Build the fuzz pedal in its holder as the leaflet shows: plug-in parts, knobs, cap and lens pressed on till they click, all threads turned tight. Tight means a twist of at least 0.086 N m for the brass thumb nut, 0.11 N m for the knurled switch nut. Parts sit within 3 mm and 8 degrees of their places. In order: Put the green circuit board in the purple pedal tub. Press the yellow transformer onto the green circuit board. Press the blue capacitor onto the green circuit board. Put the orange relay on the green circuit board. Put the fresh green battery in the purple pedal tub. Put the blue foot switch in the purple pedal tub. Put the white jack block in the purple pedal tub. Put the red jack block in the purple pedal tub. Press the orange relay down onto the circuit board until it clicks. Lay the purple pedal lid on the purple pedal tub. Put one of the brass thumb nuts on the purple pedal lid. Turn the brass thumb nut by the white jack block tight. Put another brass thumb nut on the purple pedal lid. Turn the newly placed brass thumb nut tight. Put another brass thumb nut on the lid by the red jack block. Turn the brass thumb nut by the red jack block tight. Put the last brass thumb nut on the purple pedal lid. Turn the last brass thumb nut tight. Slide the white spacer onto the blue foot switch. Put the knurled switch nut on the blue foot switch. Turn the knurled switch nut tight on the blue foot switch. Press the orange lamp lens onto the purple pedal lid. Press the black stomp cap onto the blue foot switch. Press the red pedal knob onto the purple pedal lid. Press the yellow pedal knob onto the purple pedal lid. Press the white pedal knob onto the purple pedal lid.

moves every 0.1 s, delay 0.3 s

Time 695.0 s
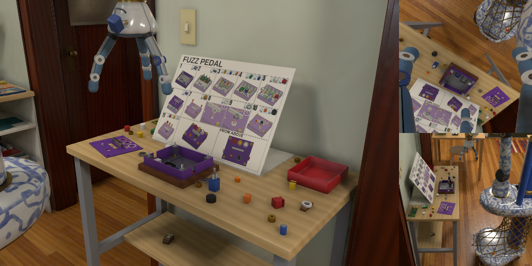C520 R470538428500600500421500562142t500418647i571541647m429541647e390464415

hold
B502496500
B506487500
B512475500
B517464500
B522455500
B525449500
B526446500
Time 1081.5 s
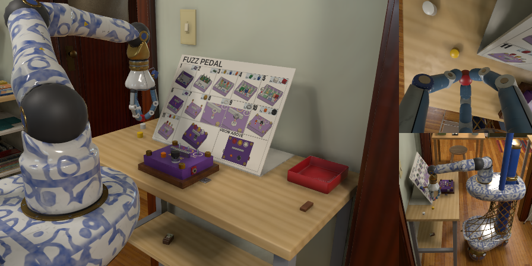C520 R458588527499600502565502424015t500485646i513508646m486508646e401508470

R540500446499480498500e520477491
R537503450499481499500e522481494
R532505457499484499500
R524507469499489499500
R515508480499493499500
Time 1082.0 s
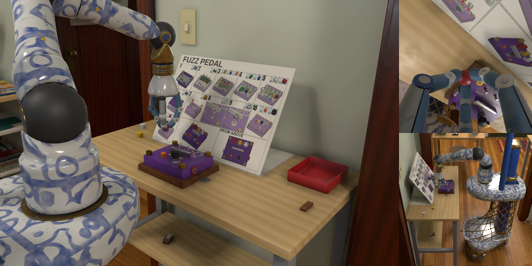C520 R479587499500600503588501453015t500485646i513508646m486508646e410494465

R507505490499496499500
hold
hold
hold
R501503500500500499500
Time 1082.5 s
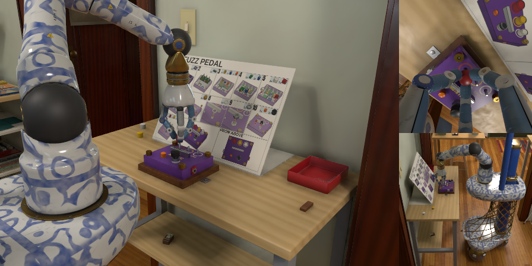C520 R486589489501600502593500464015t500485646i513508646m486508646e416491464

R501506500500500498500
R500507500
R500507500
R500506500
R500504500
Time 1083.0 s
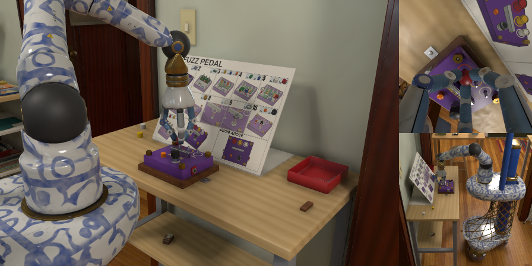C520 R487592489503600502593498464015t500485646i513508646m486508646e416492465

R500502500
hold
hold
Rt500512495i483491490m516490491
Rt500517491i477487484m522486485
R500502500
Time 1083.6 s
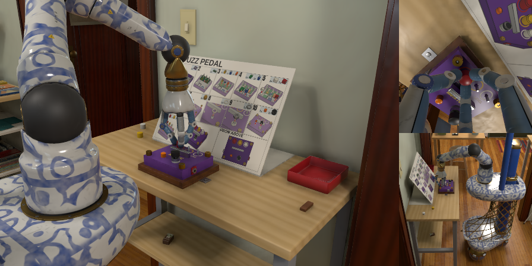C520 R487594489503600502593498464015t500485646i513508646m486508646e416493465

R500504500
R500505500t500517491
R500507500
R500508500
R499509500
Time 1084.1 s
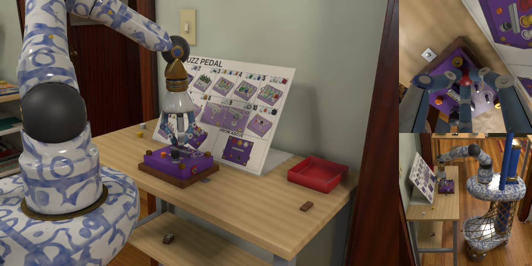C520 R487594489503600502593498464014t500486646i512507646m486507645e417493466

hold
hold
R500504500
R500501500
R500498500e497502500
R499495500
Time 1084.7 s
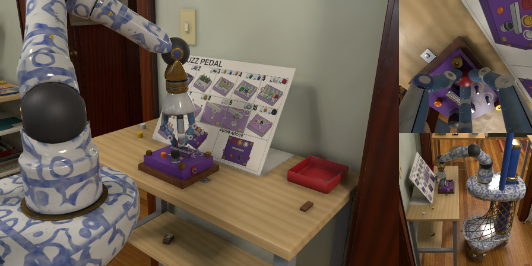C520 R487595489503600502593498464013t500485646i512507645m487507645e417493466

R500495500t500519490i479488486m522489486
hold
hold
hold
Rt500510496i488494494m512493494
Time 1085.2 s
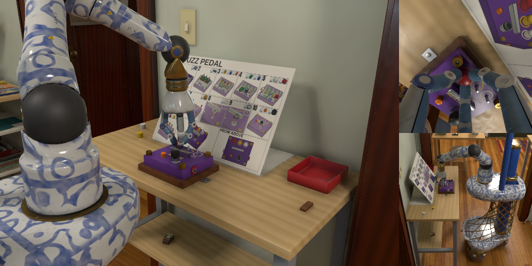C520 R487594489503600502593498464014t500485646i512507645m486507645e416493466

Rt500499500i499500500m500499500
Ri501500500m499500500
Rt500499499i501500499m499501499
R499499499t500499499i501501499m499501499
Rt500498499i502501499m498501499
Rt500497500i503502500m498502500
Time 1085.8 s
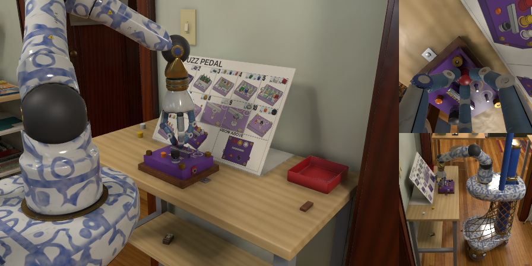C520 R487593489503600502593498464018t500483647i514508646m484508646e416493466

R500500500i502501500m499501500
Ri502501501
Rt500498501i502501501m499501501
hold
Rt500499500i501501500
Ri501501500
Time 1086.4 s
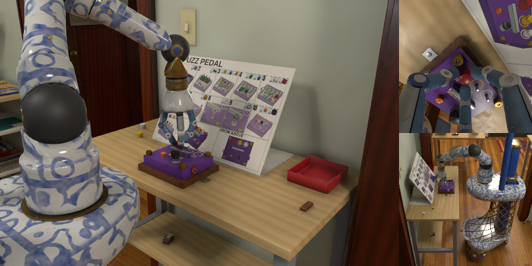C520 R487593489503600502593498464026t500478647i518510646m482510646e416493465

R498496499
R495490498
R485486504500501500500
R471487516500502500500
R462491530499502501500e472506494
R459495541499502501500e474514501
R460499548499503501500e479518506
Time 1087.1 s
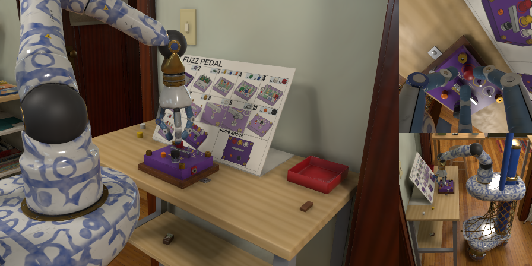C520 R484590489503600502593498464027t500478647i519511646m482511646e413491462

R462502551500503502500e486520510
R465506553500502502500e492522514
R469509555500502501500e497525518
R474513553500502501500e503527521
R482517547501502501500e508527521
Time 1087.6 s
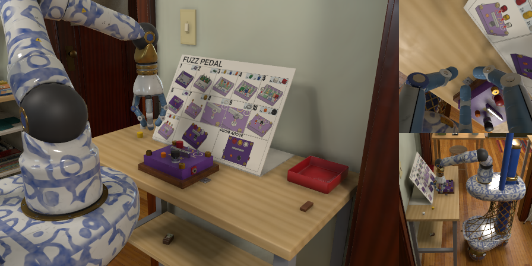C520 R462587511502600500591499459027t500478647i519511646m482511646e400498463

R492518536e510523518
R499516524501501501500e510517514
R503511513e508510509
R503505505
hold
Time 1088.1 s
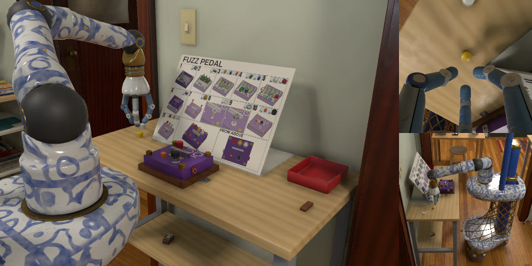C520 R449596538500600499590499456027t500478647i519511646m482511646e403515475

hold
hold
R500506500t500498500i501501500m498501500
R500513500501500501500
R500514501
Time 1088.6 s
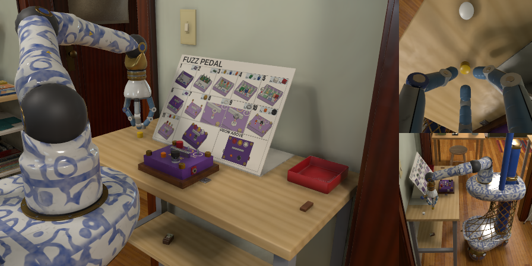C520 R450598540500600499590500456027t500478647i519511646m482511646e404515476

R500512500
R500509500
R500507500
hold
R500501499
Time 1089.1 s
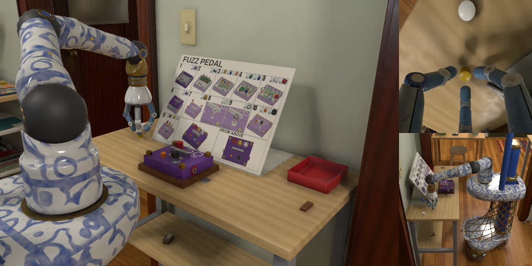C520 R450604540499600500590501456031t500476647i520512646m480512647e404518477

hold
hold
Rt500503500i498499500m502499500
Rt500505500i496498500m504498500
Rt500505500
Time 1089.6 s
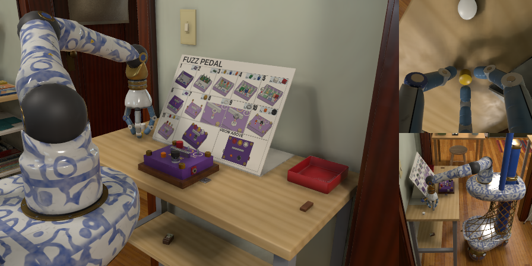C520 R450605540499600500590501456031t500476647i520512646m480512647e404518477

Rt500505500i496498500m504498500
Rt500505500i496498500m504497500
Rt500505500i496498500m504497500
Rt500503500i496497500m505497500
Rt500503498i496498498m504498498
Rt500506496i492495495m508496495
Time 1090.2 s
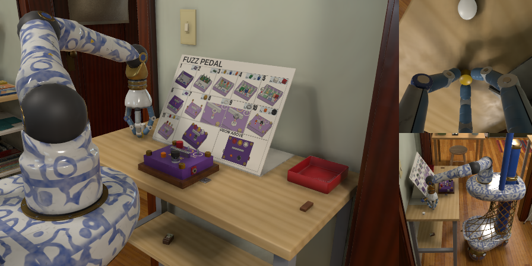C520 R450605540499600500590501456018t500484647i515509647m485509647e404518477

Rt500509495i489494493m511494493
Ri490494494
hold
hold
R500491501
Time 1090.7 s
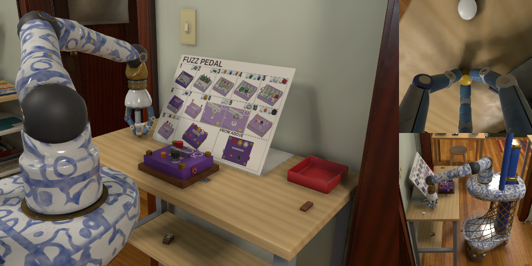C520 R450605540499600500590501456015t500485646i513508646m486508646e404518477

R500482499500499500500
R506473490500497500500e498485492
R513469479500494500500
R523472467500492500500
R531478458499490500500
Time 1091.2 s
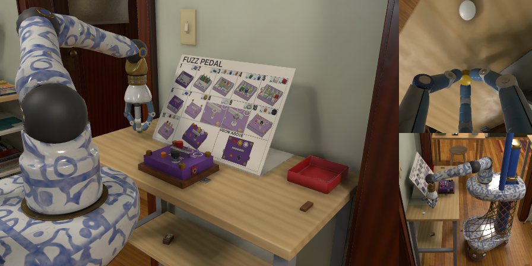C520 R450600539499600500590501457015t500485646i514508646m486508646e404516476

R536484453499490500500e509474487
R537489451499490500500e512478489
R537493450499489500500e515479490
R538495450499489500500e519480492
R538498450498490500500e522482493
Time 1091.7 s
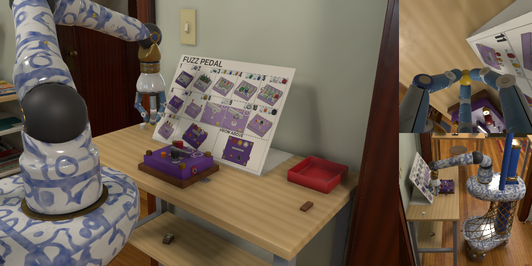C520 R465588519499600501596501472015t500485646i514508646m486508646e406502469

R537501451498490500500e525485494
R533503457499491500500e524489496
R528505465499493500500e521493499
R520507475499495500500e516497501
R512508484499496500500e511500502
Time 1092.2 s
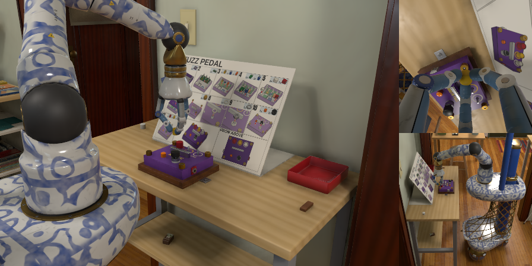C520 R485586493498600500600502491015t500485646i514508646m486508646e417491464

R505505492
hold
R500500500500500499500
hold
hold
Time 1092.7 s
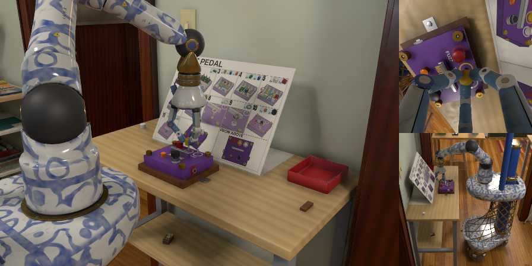C520 R493590483498600499600502498015t500485646i514508646m486508646e425489464

R500502500
R500505500499500500500
R500507500
R500507500
R500506499
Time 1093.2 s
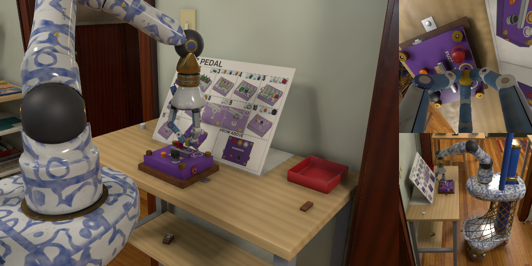C520 R493590483498600499600502498015t500485646i514508646m486508646e425489464

R500504500
R500502500
hold
hold
Rt500510496i488494494m513492493
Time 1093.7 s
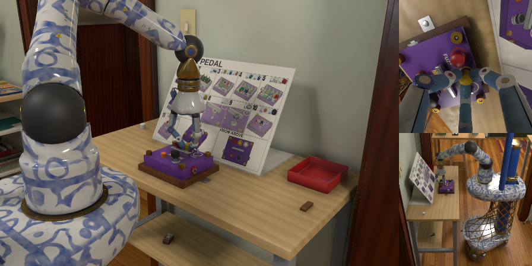C520 R493593483498600498600502498015t500485646i513508646m486508646e425491466

Rt500516492i480490488m520488487
R501502500t500518491i478488486m522487485
R501504500t500517490m523487484
R500505500
R500507500m523487485
R500508500
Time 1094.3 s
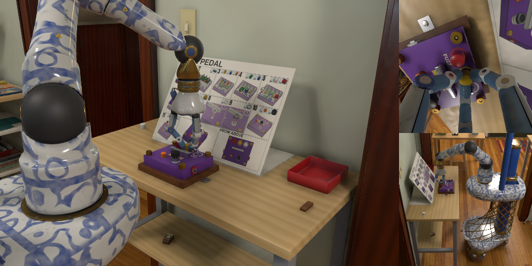C520 R493594483498600499600502498014t500486646i513508646m486507646e426491466

R500509500
hold
hold
R500503500
R500500500
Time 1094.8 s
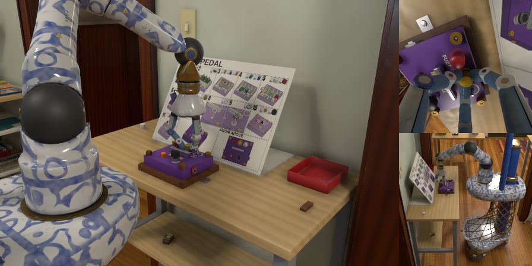C520 R493595483498600499600502498013t500486645i513508645m487507645e426491466

R501497500
R501495500i478487485
R500495500
hold
hold
hold
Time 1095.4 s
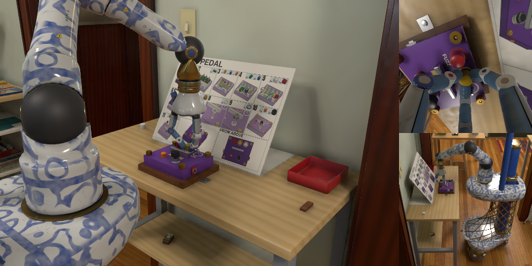C520 R493594483498600498600502498014t500486645i513508646m486507646e426490465

Rt500509496i488493494m512493494
Rt500499500i499500500m501500500
Ri501500500m499500500
Rt500499499i501500499m499501499
Rt500499499i501501499m499501499
Rt500498499i502501499m498501499
Rt500497500i502501500
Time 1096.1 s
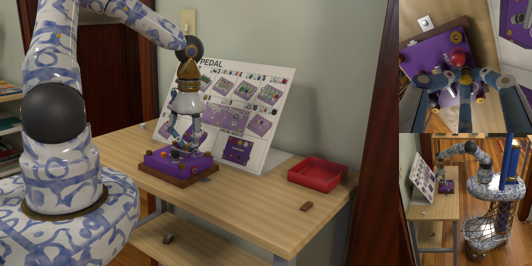C520 R493593483498600499600502498018t500484646i515509647m484508647e426490465

Ri502501500m498501500
Rt500498501i502501500
Rt500498501i502501501m499501501
Rt500498501m499501501
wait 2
R497493499
R491487501e489495493
R480487513t500499500e480498494
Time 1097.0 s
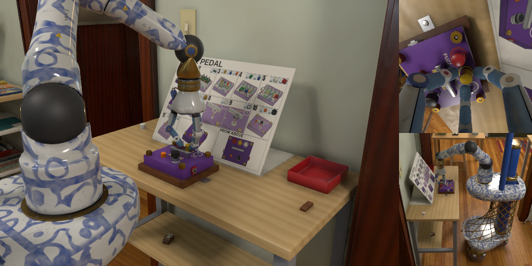C520 R493593483498600499600502498027t500479646i519511647m481510647e426490465

R470490528500499500500e475501495
R465493541500498500500e475506499
R464495549e478512504
R466498553501498500500e482516508
R468500555501498500500
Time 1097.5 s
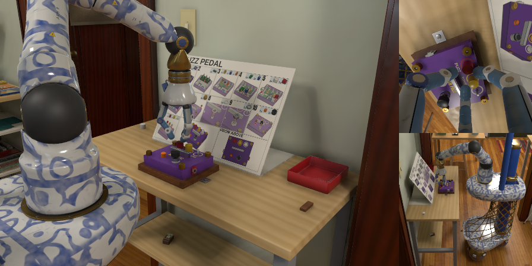C520 R483588492499600499600501499028t500478646i519511647m481511647e415490462

R469501556501498500500
R470503556
R471505556501498501500e499525518
R473506557502498500500e503529521
R475508559502498500500e509531522
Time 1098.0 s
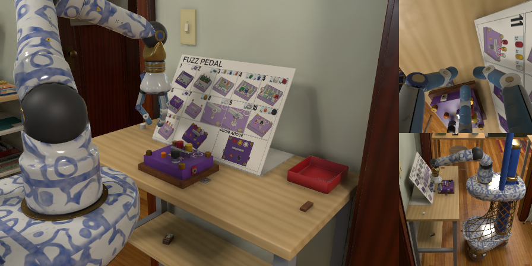C520 R464587520499600498600501503028t500478646i519511647m481511647e409500469

R478511557e516534524
R484514551502499501500e522534523
R490515544502499501500e526534520
R497515531
R502513519
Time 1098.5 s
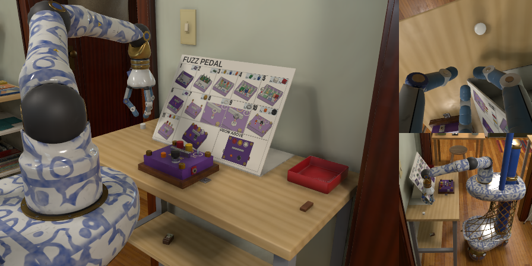C520 R451591548500600498600501505028t500478646i519511647m481511647e412514479

R503507509
R502502503
hold
hold
hold
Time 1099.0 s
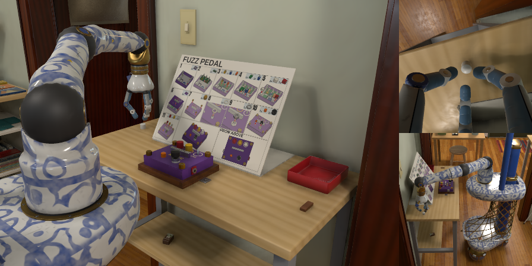C520 R449598563499600499600501506028t500478646i519511647m481511647e423528486

hold
R501500501
hold
hold
hold
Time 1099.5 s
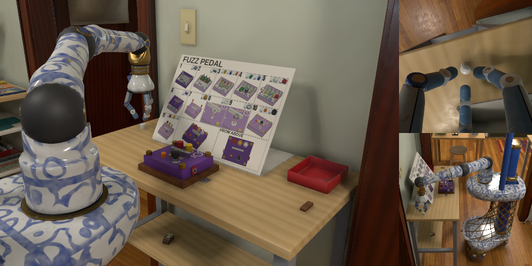C520 R449598563498600500600502506028t500478646i519511647m481511647e423527486

R500506499500499500500t500499500i502501500m499501500
R500513499
R500514500
R500512500
R500509500
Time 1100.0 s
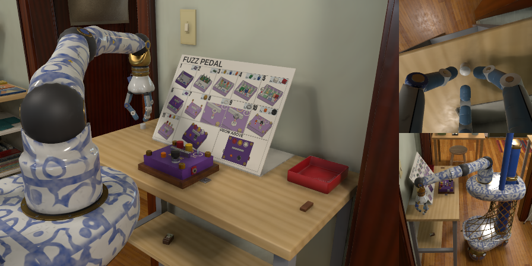C520 R449601563498600500600502507030t500477646i520512647m481511647e423529486

R500507500
hold
hold
hold
hold
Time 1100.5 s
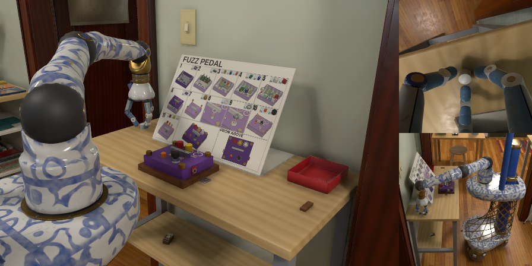C520 R449605563498600500600502507031t500477646i521512647m480511647e423531487

Rt500502500i497498500m503498500
Rt500504500i495497500m505497500
hold
Rt500504501i495497500m505497500
Rt500504501i495497500m505497500
Rt500505500i495497500m505497500
Rt500502499i497498499m503499499
